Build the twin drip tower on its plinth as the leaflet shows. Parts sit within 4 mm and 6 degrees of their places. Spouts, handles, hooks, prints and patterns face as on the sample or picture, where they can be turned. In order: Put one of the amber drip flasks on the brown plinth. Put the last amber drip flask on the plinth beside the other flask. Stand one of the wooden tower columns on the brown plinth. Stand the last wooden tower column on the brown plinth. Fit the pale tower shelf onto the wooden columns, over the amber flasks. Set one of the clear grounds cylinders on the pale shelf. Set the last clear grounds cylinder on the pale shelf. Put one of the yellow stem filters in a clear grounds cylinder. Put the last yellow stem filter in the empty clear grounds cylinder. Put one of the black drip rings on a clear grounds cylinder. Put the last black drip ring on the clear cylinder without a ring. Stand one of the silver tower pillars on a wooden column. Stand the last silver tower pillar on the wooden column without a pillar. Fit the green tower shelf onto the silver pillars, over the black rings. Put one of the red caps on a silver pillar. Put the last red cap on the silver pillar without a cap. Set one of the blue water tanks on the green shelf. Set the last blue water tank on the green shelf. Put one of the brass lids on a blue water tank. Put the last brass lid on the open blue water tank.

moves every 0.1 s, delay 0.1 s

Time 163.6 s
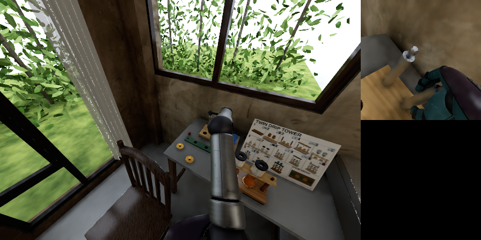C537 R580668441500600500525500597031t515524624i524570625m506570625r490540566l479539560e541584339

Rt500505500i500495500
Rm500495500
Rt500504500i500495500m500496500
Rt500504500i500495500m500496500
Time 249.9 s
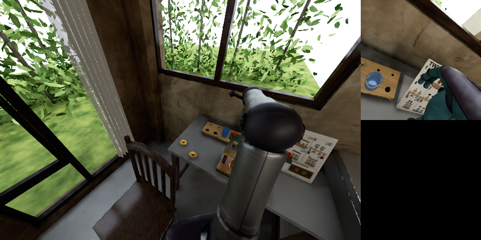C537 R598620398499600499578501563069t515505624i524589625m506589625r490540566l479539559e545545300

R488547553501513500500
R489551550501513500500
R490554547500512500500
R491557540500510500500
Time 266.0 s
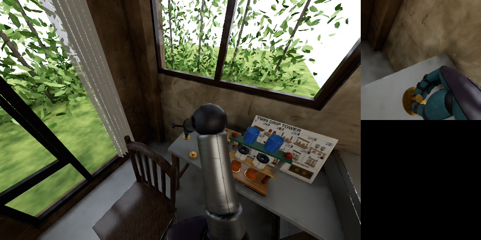C537 R515664410500600500510500599010t516534625i524560625m506558626r491541558l479540553e524555315

R538441472499504500500i499493498
R539443471499504500500r499501499
R540444470500505500500r499501499l500501499
R541446470500505500500
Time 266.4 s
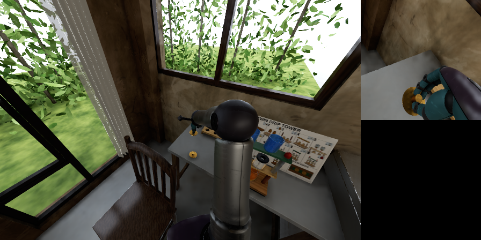C537 R528645401500600500515500599010t516534624i524560625m507558626r490542557l479541552e533545299

R542447469500505500500
R543447469499505500500
R543448468499505500500
R544448468499505500500
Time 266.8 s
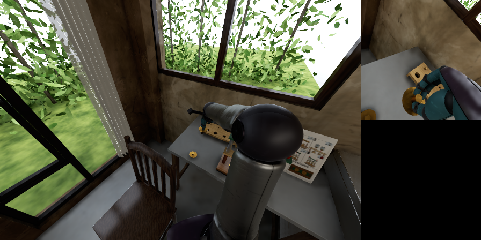C537 R542627391500600500521500598010t516534624i524560625m507558626r490542556l478542551e537539283

R544450468500505500500
R544450468500505500500
R545451467500505500500
R545451466500506500500
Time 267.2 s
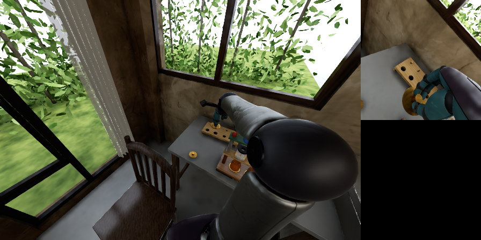C537 R556611381500600500527500596010t516534624i524560625m507558626r490542556l478542551e536536269

R546452465500506500500
R547453465500506500500
R549456464499506500500
R550459463499506500500
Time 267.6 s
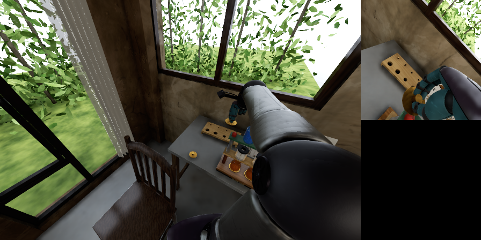C537 R572595369499600500534500594010t516534624i524560625m507558626r490542556l478542551e533536261

R549468464499506500500
R545481467500505500500
R536498474500504500500
R524512482
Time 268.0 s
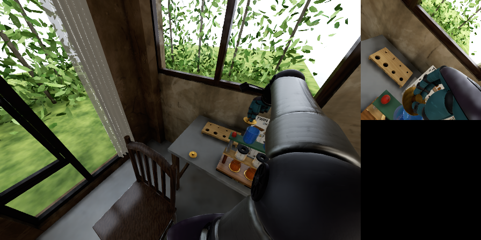C537 R585587359499600500539501592010t516534624i524560625m507558626r490542556l478542551e531536258

R513516490
R506512495
hold
R501502499
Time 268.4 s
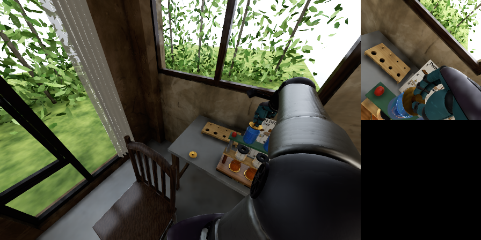C537 R590592356499600500540501592010t516534624i524560625m507559626r490542556l478542551e531536258

hold
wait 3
R499500500
hold
hold
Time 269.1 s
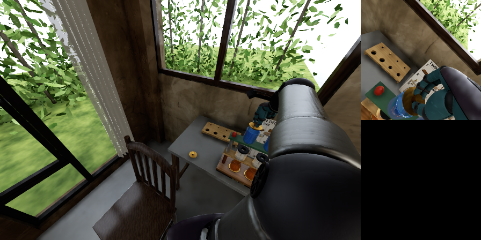C537 R590592356499600500540501592010t516534624i524560625m507559626r490542556l478542551e531536258

hold
R499505498
R498511497501501499500
R498513497
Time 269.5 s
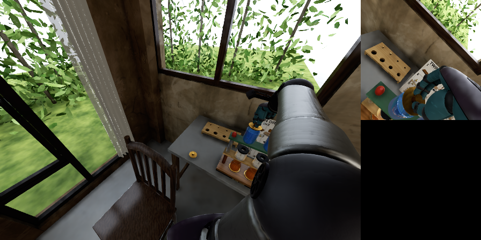C537 R589594356500600500540500591010t516534624i524560625m507559626r490542556l478542551e531536257

R499511498
R500509499500500500500m499491496r500501499
R500508499
R500506499
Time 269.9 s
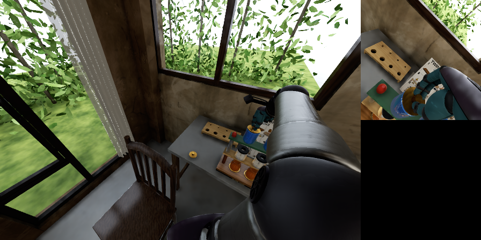C537 R589597355500600500541500591010t516534624i524560625m507558626r490543556l478542551e531536257

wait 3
R501500500t500507498i499496499m500496498
Rt500501500i500500501m500499500
R501499500t500498500i500502500m500502500
R500498499t500496500i500504500m500504500
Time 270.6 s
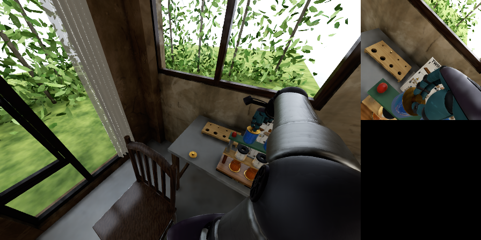C537 R589598356500600500541500591012t516533625i524560626m507559626r490543556l478542551e531536257

R500493499t500492499i500510499m500511499r500499502l500499501
R500486500t500492499m500511499r500497503l500500503
R497478501500499500500t499495500i500505500m500507500r500498506l500499504
R492476503500498500500m500501500r500499504l501497504
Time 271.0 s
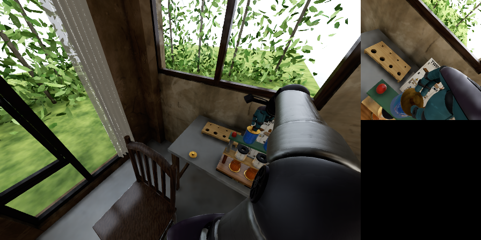C537 R589594356500600500540500591030t516525624i524569625m507570625r490540559l478541554e530536257

R481485508500496500500r500500503l501498505
R471500513500493500500t500501500r500501504
R461518518500491500500
R456532520500490500500r500500502l500500502
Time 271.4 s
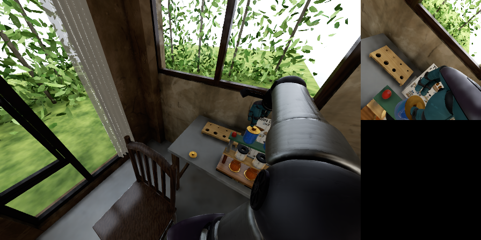C537 R581592359500600500534500594029t515525624i524569625m507569625r490541564l479539558e530536256

R454541521500489500500r500500502
R454545521500489500500
R455547520500489501500r500499501
R456549519500490501500
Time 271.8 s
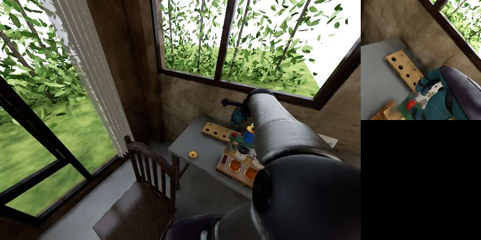C537 R566606367500600500522500597029t515525624i524569625m507569625r490541566l478539560e532536258

R457550519500490501500
R458551518501490500500
R459551518501491500500
R459552517501491500500
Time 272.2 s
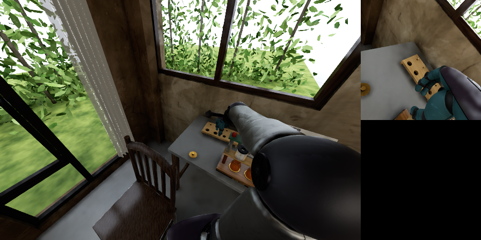C537 R551624373500600500511500599029t515525624i524569625m507569625r490540566l478539560e535536266

R461553517500491500500
R462554517500491500500
R463555516500491500500
R464556515501492501500
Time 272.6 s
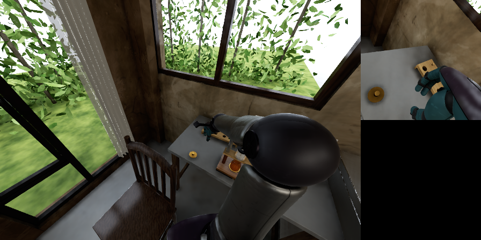C537 R538642379500600499501501600029t515525624i524569625m507569625r490540566l478539560e538538280

R467558514501492501500
R470559513501493500500
R475559511500494500500
R480557508500496500500
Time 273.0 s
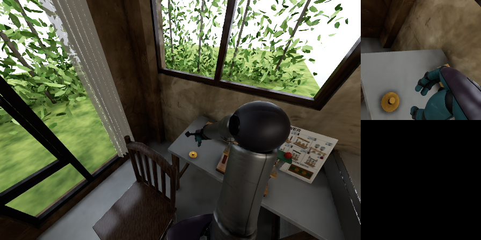C537 R528661384500600500492500600029t515525624i524569625m507569625r490540566l478539560e538544298

R487548504500497500500
R493536502
R497521500
hold
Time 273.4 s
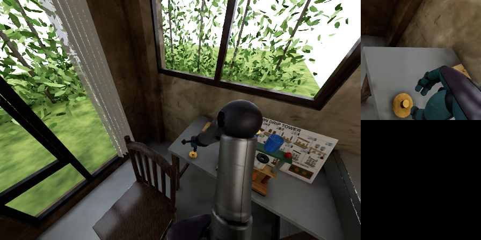C537 R524675385500600499489501599029t515525624i524569625m507569625r490540566l478539560e537550309

R500503499
hold
hold
hold
R501508499
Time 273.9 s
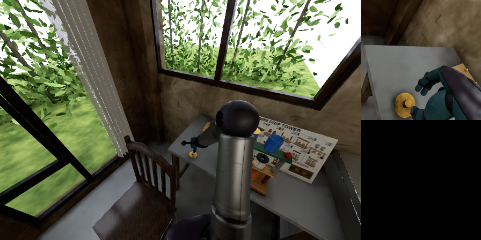C537 R524676385500600500489500599029t515525624i524569625m507569625r490540566l478539560e537551310

R501516499
R501525500
R500528500501500501500
R500525500
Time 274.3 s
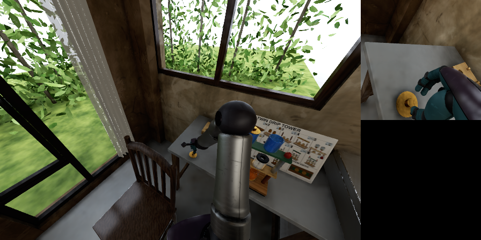C537 R524682386500600499489501599029t515525624i524569625m507569625r490540566l478539560e538555316

R501519499
R501511499
hold
hold
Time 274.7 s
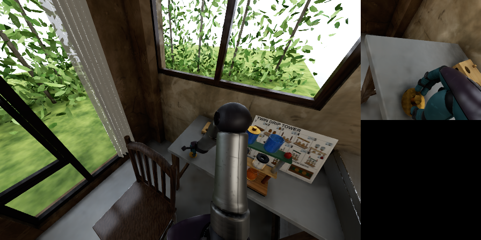C537 R524688385499600500490500599029t515525624i524569625m507569625r490540566l478539560e539558319

R500500499
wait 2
Rt500505500i500495500m500495500
hold
Rt500505500i500495500m500495500
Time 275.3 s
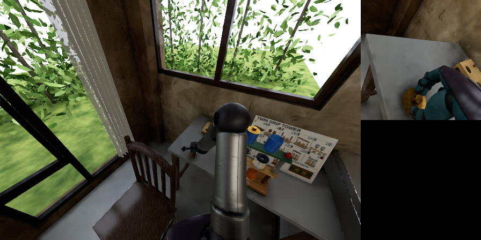C537 R524688385499600500489500599025t515527624i524567625m507567625r490540566l478539560e539558319

Rt500504500i500495500m500495500
Rt500504500i500495500m500495500
Rt500504500i500495500m500495500
Rt500504500i500495500m500495500
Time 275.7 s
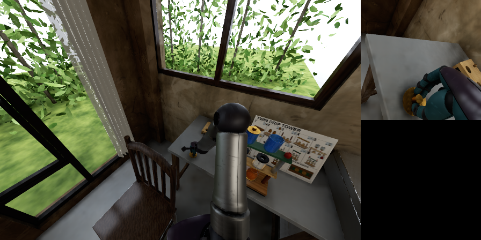C537 R524688385499600500489500599014t515532625i524561626m507561625r490540566l478539560e539558319

Rt500501500i500498500m500499500
Rt500506498i499497499m499497498
Rt501512496i498496498m499495497r500500497l501500497
Rt501516495i498494498m499493497
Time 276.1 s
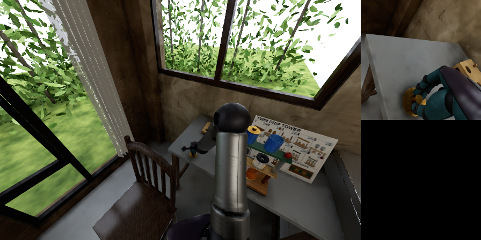C537 R524688385499600500489500599011t515533624i524559626m506559625r490540565l479539559e539558319

Ri499493497r500500497
R500493500i499492497r500500497l501500497
R500483500r500500497
R501467499
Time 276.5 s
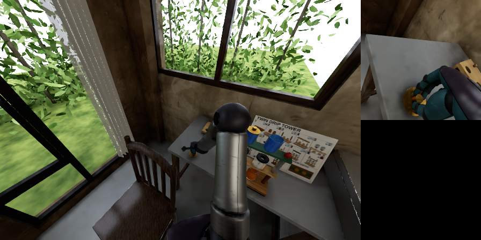C537 R524687386499600500489500599010t515534624i524559625m506559625r490540561l479539555e538557318

R502452498r500500497l500500498
R504440497
R505434497500501500500
R508431496r500501498l500501498
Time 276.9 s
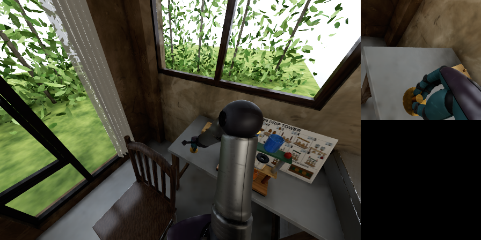C537 R525669385499600500490499599010t515534624i524559625m506558625r491539559l479539553e538547305

R510430494500502500500
R513430492500502500500
R516431491499503500500r499501499l500501499
R519433490499503500500
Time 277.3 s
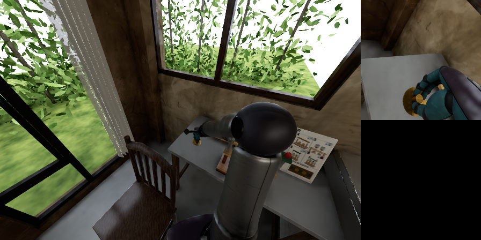C537 R528649384499600501492499600010t515534624i524559625m506558625r491540557l479540552e538541291

R523434488500504500500
R526436486500505500500r500502499l500501500
R529437484500505500500
R533440482500506500500
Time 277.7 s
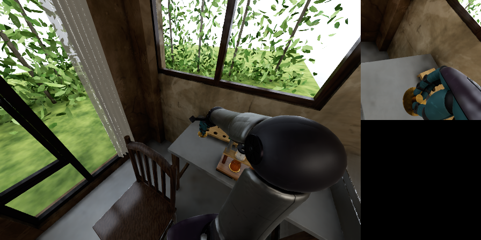C537 R536627380500600500497500600010t515534624i524559625m506558625r490542556l478542551e537537275

R537442481500506500500
R541446479500507500500
R544449477499508500500
R547453475499508500500
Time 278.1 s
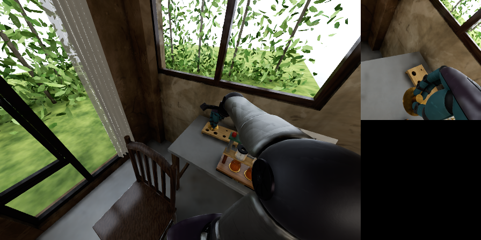C537 R550606373500600500505500600010t515534624i524559625m506558625r490543556l478542551e533536261

R549456474500509500500
R552460473500509499500
R554463472500510499500
R556466471499510500500
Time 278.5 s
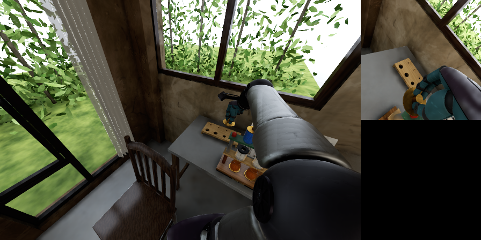C537 R567592364500600500516500599010t515534624i524559625m506558625r490543556l478542551e530536255

R557469471499510500500
R558471470500510500500
R558475470500510500500
R559481469500510500500
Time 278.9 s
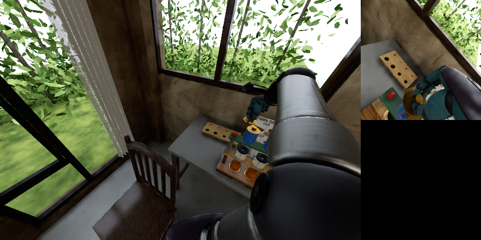C537 R586582355500600500527500596010t515534624i524559625m506558625r490543556l478542551e530536256

R560489469499511499500
R555503472499510499500
R546519476500508499500
R533529483500506500500
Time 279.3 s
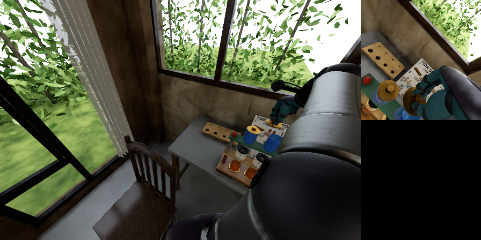C537 R604582345500600500538500593010t515534624i524559625m506558625r490543556l478542551e531536259

R519531489
R509524495
R503515498
hold
